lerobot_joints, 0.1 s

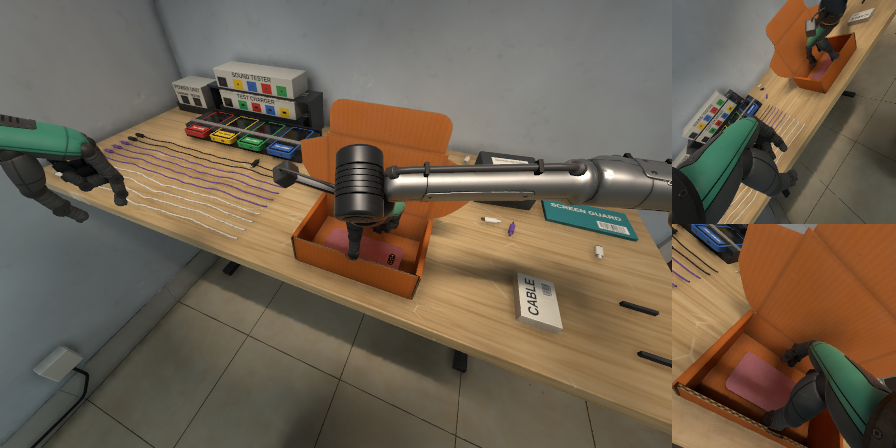R joints 106 31 -96 115 54 -96 107, 512 -48 843, 1 1 -100, 92 -39 0, 79, tips 15 -1 124, 24 93 126, 6 94 125, -10 40 63, -21 39 57. L joints 37 58 10 113 88 -98 -21, 469 329 959, 0 -1 -100, -67 74 -1, 18, tips 15 -24 124, 15 -71 126, 6 -43 74, -10 -41 66, -22 -39 60. Torso joints 156. Base. Head 0 31. Camera 195 0 1196, 71 0 -71, 0 -100 0
{"right_j1.pos": 106.1, "right_j2.pos": 30.6, "right_j3.pos": -96.2, "right_j4.pos": 114.8, "right_j5.pos": 53.9, "right_j6.pos": -95.5, "right_j7.pos": 107.4, "right_grip.pos": 83, "right_thumb_x.pos": 15.2, "right_thumb_y.pos": -0.6, "right_thumb_z.pos": 124.4, "right_index_x.pos": 24.2, "right_index_y.pos": 93.3, "right_index_z.pos": 125.5, "right_middle_x.pos": 6.4, "right_middle_y.pos": 94.3, "right_middle_z.pos": 125.5, "right_ring_x.pos": -9.6, "right_ring_y.pos": 39.9, "right_ring_z.pos": 63.0, "right_little_x.pos": -21.2, "right_little_y.pos": 38.8, "right_little_z.pos": 57.5, "left_j1.pos": 37.3, "left_j2.pos": 58.5, "left_j3.pos": 10.5, "left_j4.pos": 112.6, "left_j5.pos": 88.4, "left_j6.pos": -98.2, "left_j7.pos": -20.7, "left_grip.pos": 19, "left_thumb_x.pos": 14.6, "left_thumb_y.pos": -24.0, "left_thumb_z.pos": 124.3, "left_index_x.pos": 15.0, "left_index_y.pos": -70.6, "left_index_z.pos": 125.9, "left_middle_x.pos": 6.3, "left_middle_y.pos": -43.1, "left_middle_z.pos": 73.7, "left_ring_x.pos": -10.0, "left_ring_y.pos": -40.6, "left_ring_z.pos": 65.8, "left_little_x.pos": -21.6, "left_little_y.pos": -38.9, "left_little_z.pos": 59.6, "t1.pos": 155.6, "forward.pos": 0.0, "left.pos": 0.0, "turn_left.pos": 0.0, "pan.pos": 0.1, "tilt.pos": 31.0}

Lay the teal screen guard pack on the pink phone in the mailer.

{"right_j1.pos": 111.5, "right_j2.pos": 32.0, "right_j3.pos": -91.7, "right_j4.pos": 117.2, "right_j5.pos": 61.0, "right_j6.pos": -99.8, "right_j7.pos": 105.5, "right_grip.pos": 83, "right_thumb_x.pos": 15.2, "right_thumb_y.pos": -0.4, "right_thumb_z.pos": 124.4, "right_index_x.pos": 24.2, "right_index_y.pos": 93.5, "right_index_z.pos": 125.5, "right_middle_x.pos": 6.4, "right_middle_y.pos": 94.7, "right_middle_z.pos": 125.5, "right_ring_x.pos": -9.6, "right_ring_y.pos": 39.9, "right_ring_z.pos": 64.2, "right_little_x.pos": -21.3, "right_little_y.pos": 38.6, "right_little_z.pos": 58.9, "left_j1.pos": 37.3, "left_j2.pos": 58.5, "left_j3.pos": 10.5, "left_j4.pos": 112.7, "left_j5.pos": 88.5, "left_j6.pos": -98.2, "left_j7.pos": -20.6, "left_grip.pos": 19, "left_thumb_x.pos": 14.7, "left_thumb_y.pos": -23.7, "left_thumb_z.pos": 124.3, "left_index_x.pos": 14.8, "left_index_y.pos": -70.2, "left_index_z.pos": 125.8, "left_middle_x.pos": 6.3, "left_middle_y.pos": -43.2, "left_middle_z.pos": 73.9, "left_ring_x.pos": -10.0, "left_ring_y.pos": -40.6, "left_ring_z.pos": 65.4, "left_little_x.pos": -21.4, "left_little_y.pos": -38.8, "left_little_z.pos": 59.6, "t1.pos": 155.6, "forward.pos": 0.2, "left.pos": -0.2, "turn_left.pos": 0.0, "pan.pos": 0.1, "tilt.pos": 31.0}
